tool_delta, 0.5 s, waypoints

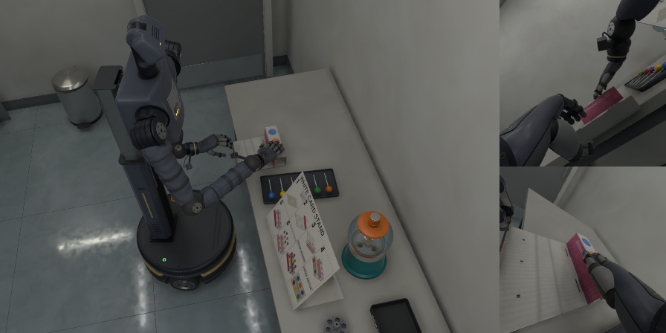R -18 1671 1374, 13 97 21, 45 -24 86, 30, tips 55 104 74, 27 143 96, 4 155 100, -18 145 97, -40 122 85. L -199 1651 1438, 75 64 16, -63 76 -13, 46, tips 15 -17 124, 21 -77 126, 4 -77 125, -13 -78 122, -27 -79 110. Base. Camera 2453, -4 78 63, 100 6 0

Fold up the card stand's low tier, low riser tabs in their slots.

R504482526516503499485t500500500i500486514m501470524r501494506l500500500 L501531524530501499501t500500500m500500500l500500500 B500500500
